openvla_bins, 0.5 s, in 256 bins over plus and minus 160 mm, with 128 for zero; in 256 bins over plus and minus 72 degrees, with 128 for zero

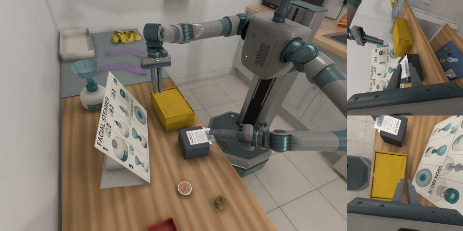R -77 -119 941, 1 84 54, -93 21 -30, 13. L 173 82 868, -87 -5 49, 37 60 71, 25. Base. Camera 742, 3 -72 -69

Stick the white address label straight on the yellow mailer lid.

128 128 128 128 128 128 25 128 110 111 128 128 128 0 128 128 128
